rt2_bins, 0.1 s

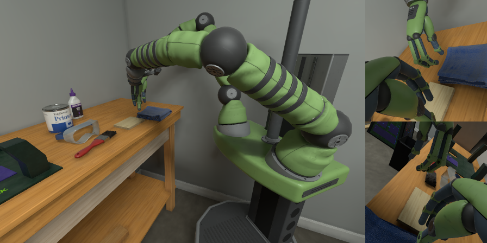R 484 -483 1062, 3 3 -100, 69 72 4, 32, tips 15 18 147, 23 64 143, 6 66 143. L 533 -315 1086, 1 -10 -100, -7 99 -10, 41, tips 15 -12 146, 23 -69 144, 6 -69 144. Camera 639 517 1324, -35 -86 -37, -93 38 1

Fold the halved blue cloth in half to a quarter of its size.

0 130 130 119 125 131 128 177 128 128 128 128 128 128 128 128 128 128 128 128 128 128 128 166 128 128 128 128 128 128 128 128 128
